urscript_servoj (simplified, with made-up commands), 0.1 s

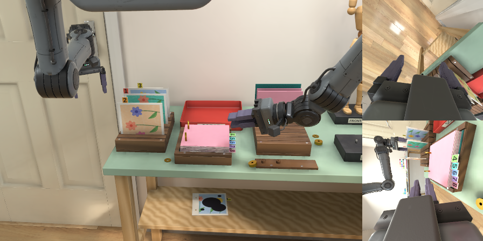R joints 7 68 -85 102 11 38 95, 201 -185 139, 25 93 -27, 22 -32 -92, 16. L joints -2 3 8 103 16 -102 7, 410 333 147, 0 0 -100, 50 -87 0, 94. Torso joints 532. Base. Camera -773 -166 599, 90 13 -43, 12 -99 -4
right: servoj([0.1235, 1.1911, -1.4798, 1.7738, 0.2004, 0.6555, 1.6611])
right: rq_move(210)
left: servoj([-0.0379, 0.0476, 0.1365, 1.7972, 0.2724, -1.7727, 0.1213])
left: rq_move(0)
set_torso([0.532])
set_base([0.000, 0.000, 0.0000])

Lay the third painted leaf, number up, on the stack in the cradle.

right: servoj([0.3063, 1.2575, -1.4914, 1.9408, -0.0469, 0.5017, 1.4746])
left: servoj([-0.0373, 0.0486, 0.1376, 1.7975, 0.2721, -1.7737, 0.1206])
set_base([0.000, 0.000, -0.0002])
